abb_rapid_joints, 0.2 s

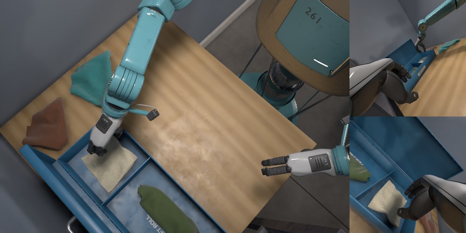R joints 67 25 -61 58 40 -54 32, 680 -226 968, 6 0 -100, 100 3 6, 40, tips 15 19 124, 21 75 125, 4 75 125. L joints 64 64 -80 132 30 -38 59, 430 132 1042, 20 -32 -93, -81 47 -34, 40, tips 15 -19 124, 22 -74 125, 4 -75 125. Torso joints 389. Base. Camera 682 18 1773, -22 -20 -96, -69 72 1
T_ROB_R: MoveAbsJ [66.7,25.1,-61.1,58.0,40.4,-54.0,31.5], vmax, fine, tool0;
T_ROB_R: g_MoveTo 40.5;
T_ROB_R: Set_thumb [15.2,19.4,124.4];
T_ROB_R: Set_index [21.0,74.9,125.0];
T_ROB_R: Set_middle [4.0,75.0,124.9];
T_ROB_L: MoveAbsJ [64.0,64.5,-79.8,132.2,29.9,-38.4,59.5], vmax, fine, tool0;
T_ROB_L: g_MoveTo 40.4;
T_ROB_L: Set_thumb [15.3,-19.1,124.1];
T_ROB_L: Set_index [21.5,-74.4,125.4];
T_ROB_L: Set_middle [3.8,-74.6,125.3];
Set_torso [388.5];
Set_base [0.0,0.0,0.0];

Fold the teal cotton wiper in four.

T_ROB_R: MoveAbsJ [67.1,27.5,-60.4,62.8,40.8,-57.6,32.9], vmax, fine, tool0;
T_ROB_R: g_MoveTo 40.7;
T_ROB_R: Set_thumb [15.3,18.9,124.4];
T_ROB_R: Set_index [21.0,74.2,124.9];
T_ROB_R: Set_middle [4.1,75.2,124.9];
T_ROB_L: MoveAbsJ [64.0,64.4,-79.8,132.2,29.9,-38.5,59.5], vmax, fine, tool0;
T_ROB_L: g_MoveTo 40.7;
T_ROB_L: Set_thumb [15.6,-19.6,124.2];
T_ROB_L: Set_index [21.5,-74.5,125.3];
T_ROB_L: Set_middle [3.8,-74.6,125.2];
Set_base [-0.2,0.2,0.0];
